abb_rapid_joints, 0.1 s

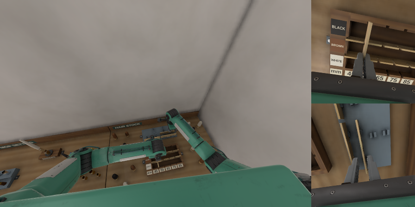R joints 21 13 -30 79 21 -92 -69, 568 -176 74, 0 0 -100, 100 9 0, 19. L joints 37 13 -89 97 34 -86 91, 362 -43 80, 5 1 -100, 9 -100 0, 3. Torso joints 890. Base. Head -6 47. Camera 135 -9 881, 68 -8 -73, -11 -99 0
T_ROB_R: MoveAbsJ [21.2,13.2,-30.2,79.2,21.2,-91.7,-69.3], vmax, fine, tool0;
T_ROB_R: g_MoveTo 19.1;
T_ROB_L: MoveAbsJ [36.7,13.1,-89.0,96.5,34.1,-85.6,90.9], vmax, fine, tool0;
T_ROB_L: g_MoveTo 3.1;
Set_torso [890.5];
Set_base [0.0,0.0,0.0];
Set_head [-6.3,47.0];

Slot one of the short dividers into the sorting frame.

T_ROB_R: MoveAbsJ [21.1,12.5,-30.6,77.7,20.8,-90.3,-69.2], vmax, fine, tool0;
T_ROB_L: MoveAbsJ [36.6,13.1,-89.6,96.4,32.9,-84.9,90.9], vmax, fine, tool0;
T_ROB_L: g_MoveTo 0.0;
Set_base [-0.1,0.0,0.0];
